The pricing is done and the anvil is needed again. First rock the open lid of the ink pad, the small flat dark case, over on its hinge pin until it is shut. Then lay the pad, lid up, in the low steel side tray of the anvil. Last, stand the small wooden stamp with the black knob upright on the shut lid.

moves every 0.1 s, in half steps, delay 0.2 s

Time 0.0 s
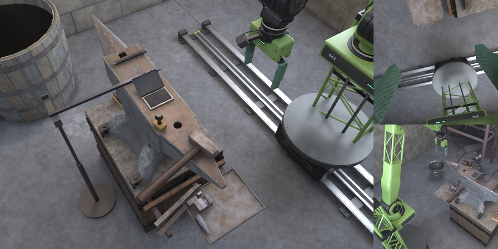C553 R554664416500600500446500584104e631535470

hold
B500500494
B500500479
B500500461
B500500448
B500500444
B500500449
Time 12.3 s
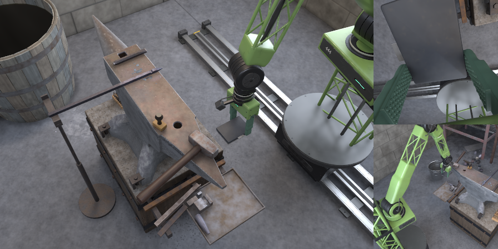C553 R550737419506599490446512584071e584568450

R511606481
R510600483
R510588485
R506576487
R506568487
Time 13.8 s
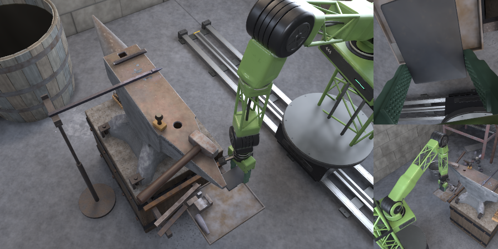C553 R557804408507599490447512584071e557626417

R504542491
R502518496
hold
hold
hold
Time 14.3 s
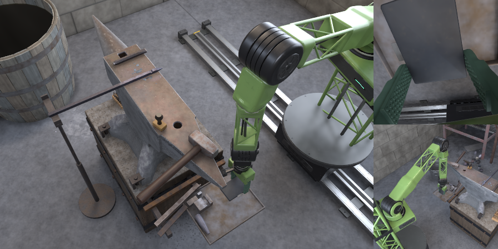C553 R559820405507599490446512583071e555642411

R500514500
R498532499
R498552499
R498556499
R498548499
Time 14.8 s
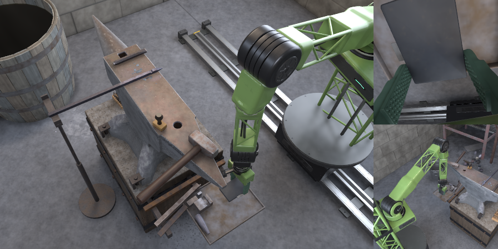C553 R559823405507599490446512583071e554645411

R500534500
R500522500
R500516500
hold
R498506499
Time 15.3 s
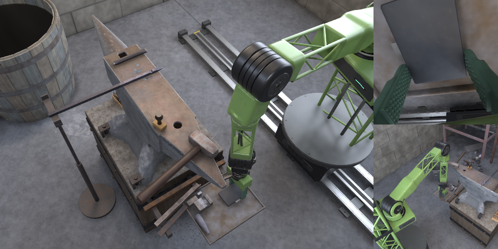C553 R559834405507599490446512583071e551656409

hold
hold
R498502499
R500500500500500500511
hold
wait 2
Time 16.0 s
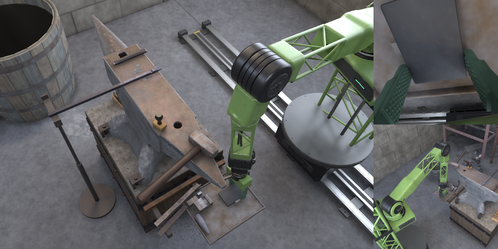C553 R559834405507599490446512583073e551656409

R498500499
hold
hold
hold
R502480501
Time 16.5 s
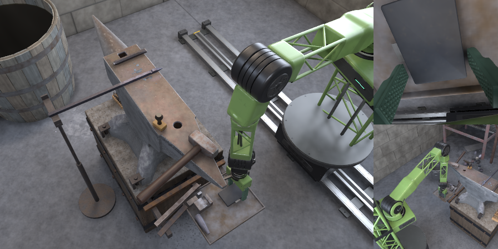C553 R558834405507599490446512583082e551656409

R500458500500500500476
R497430501
R497412505
R495394511
R491394514
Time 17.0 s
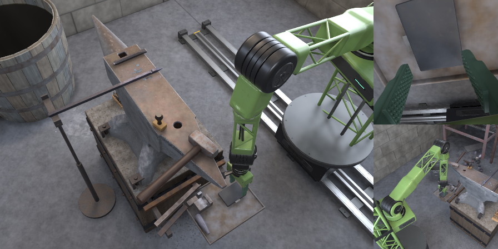C553 R558824405507599490446512583060e553648411

R493404514
R494414513
R495422511
R495428511
R496434509
